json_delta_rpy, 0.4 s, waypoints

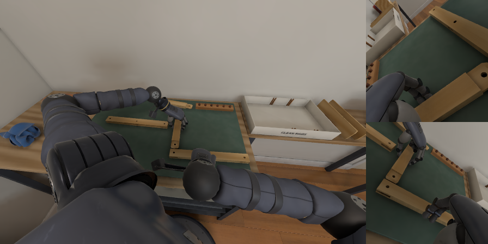R 278 162 101, -1 0 -100, 86 50 0, 57, tips 15 10 124, 24 82 126, 7 82 125, -10 40 66, -22 39 59. L 415 402 24, 0 0 -100, -64 77 0, 33, tips 15 -23 124, 23 -71 125, 6 -71 125, -10 -43 56, -22 -42 51. Base. Camera 107 56 561, 49 48 -73, 70 -71 0

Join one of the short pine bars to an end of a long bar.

{"right": {"position": {"x": 0.2, "y": -0.1, "z": -0.1}, "thumb": {"thumb_x": 0.1, "thumb_y": 0.1, "thumb_z": 0.0}, "index": {"index_x": 0.0, "index_y": -0.1, "index_z": 0.0}, "middle": {"middle_x": 0.0, "middle_y": 0.1, "middle_z": 0.0}, "ring": {"ring_x": 0.0, "ring_y": 0.1, "ring_z": -0.4}, "little": {"little_x": 0.5, "little_y": 0.1, "little_z": -0.6}}, "left": {"position": {"x": -7.2, "y": -8.5, "z": -0.2}, "rotation": {"roll": 0.2, "pitch": 0.2, "yaw": -0.3}, "grip": 0.18, "thumb": {"thumb_x": 1.6, "thumb_y": -19.6, "thumb_z": -5.1}, "index": {"index_x": -0.9, "index_y": 9.3, "index_z": -2.1}, "middle": {"middle_x": -0.2, "middle_y": 8.9, "middle_z": -2.9}, "ring": {"ring_x": 0.0, "ring_y": 0.2, "ring_z": 0.2}, "little": {"little_x": 0.7, "little_y": 0.8, "little_z": 0.8}}, "base": {"forward": -0.1, "left": 0.0, "turn_left": 0.0}}
